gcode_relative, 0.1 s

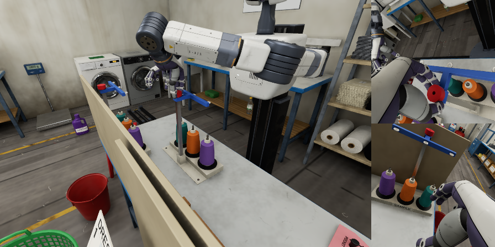R 459 -301 238, 25 22 -94, 96 -18 21, 73, tips 15 3 124, 24 91 126, 6 91 125, -10 40 66, -22 39 59. L 545 29 316, 0 0 -100, 77 64 0, 24, tips 15 -27 124, 23 -67 125, 6 -66 125, -10 -43 56, -22 -42 51. Camera 858 555 535, -48 -73 -49, -82 57 -4

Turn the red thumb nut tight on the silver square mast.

T2 G91 G1 X0.3 Y0.3 Z0.0 A0.0 B0.0 C-0.2 S10.9
T2 M100 (thumb) 0.0 6.0 1.0
T2 M100 (index) 0.0 -4.0 1.0
T2 M100 (middle) 0.0 -3.0 1.0
